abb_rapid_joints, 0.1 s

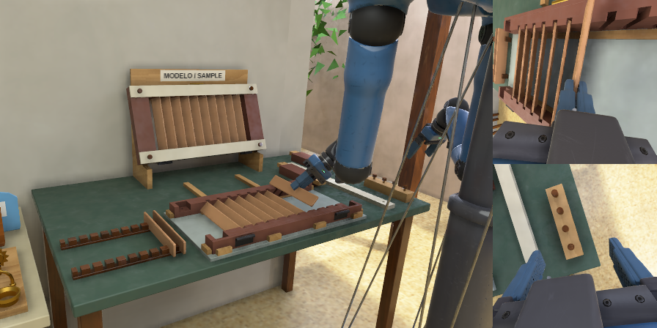R joints 38 -7 128 19 -95 -32, 420 -389 181, 52 0 -85, 0 -100 0, 94. L joints -37 11 82 -46 -103 30, 476 114 81, 26 67 -69, 11 -73 -67, 6. Torso joints 776. Base. Camera -621 845 558, 86 -42 -30, -42 -90 5
T_ROB_R: MoveAbsJ [37.9,-7.4,127.8,18.7,-94.5,-32.2], vmax, fine, tool0;
T_ROB_R: g_MoveTo 94.0;
T_ROB_L: MoveAbsJ [-36.7,10.5,82.1,-45.6,-103.0,30.4], vmax, fine, tool0;
T_ROB_L: g_MoveTo 6.0;
Set_torso [775.6];
Set_base [0.0,0.0,0.0];

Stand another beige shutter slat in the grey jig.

T_ROB_R: MoveAbsJ [37.8,-7.4,127.9,18.8,-94.5,-32.2], vmax, fine, tool0;
T_ROB_L: MoveAbsJ [-40.2,15.7,73.4,-45.7,-104.3,34.0], vmax, fine, tool0;
T_ROB_L: g_MoveTo 0.0;
Set_base [0.1,0.1,0.0];
